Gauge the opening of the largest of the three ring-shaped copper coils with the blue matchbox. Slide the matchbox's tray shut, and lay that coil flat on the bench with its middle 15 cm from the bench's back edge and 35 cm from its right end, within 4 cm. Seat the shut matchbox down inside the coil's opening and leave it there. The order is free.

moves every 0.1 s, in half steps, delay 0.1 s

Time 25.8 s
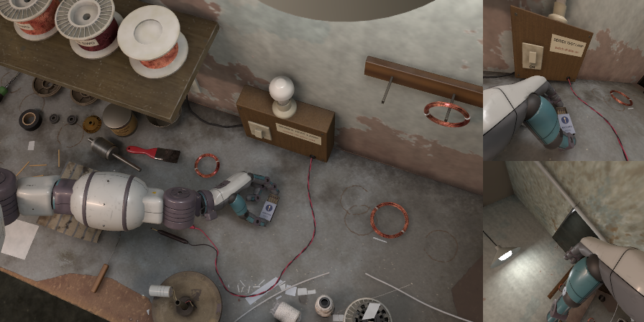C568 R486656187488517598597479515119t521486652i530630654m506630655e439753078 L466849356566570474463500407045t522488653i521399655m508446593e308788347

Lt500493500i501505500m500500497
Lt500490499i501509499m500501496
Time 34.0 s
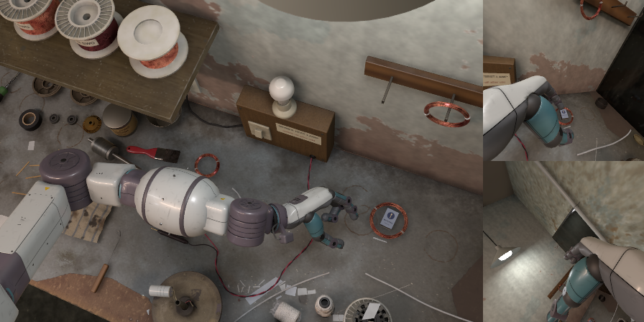C568 R486656187488517598597479516119t521486652i530630654m506630655e439752078 L515812330562571466451500413033t522479653i522405654m509446593e357784355

hold
hold
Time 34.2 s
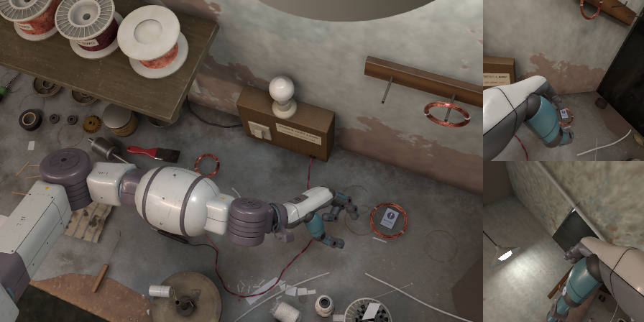C568 R486656187488517598597479516119t521486652i530630654m506630655e439752078 L515812330562571466451500413033t522479653i522405654m509446593e357784355

hold
hold
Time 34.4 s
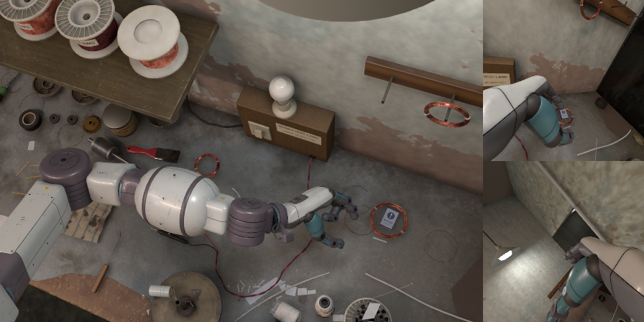C568 R486656187488517598597479516119t521486652i530630654m506630655e439752078 L515812330562571466451500413033t522479653i522405654m509446593e357784355

hold
hold
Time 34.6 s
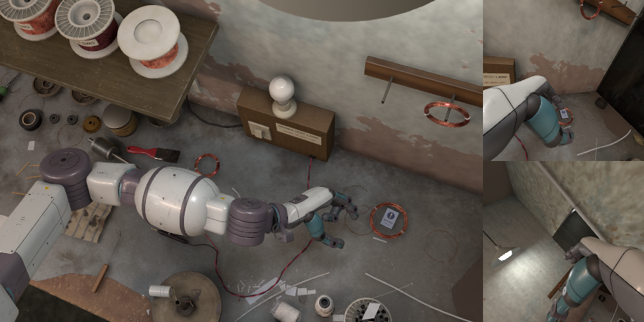C568 R486656187488517598597479515119t521486652i530630654m506630655e439752078 L515812330562571466451500413033t522479653i522405654m509446593e357784355

hold
hold
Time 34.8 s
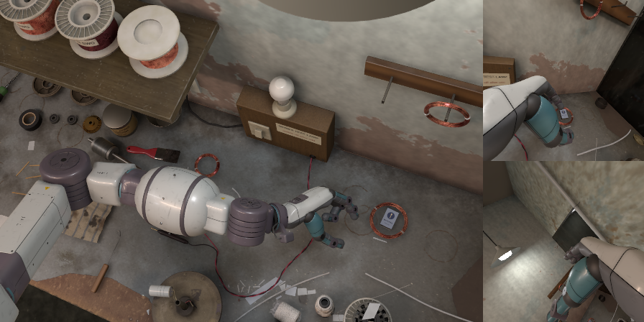C568 R486656187488517598597479515119t521486652i530630654m506630655e439752078 L515812330562571466451500413033t522479653i522405654m509446593e357784355

done
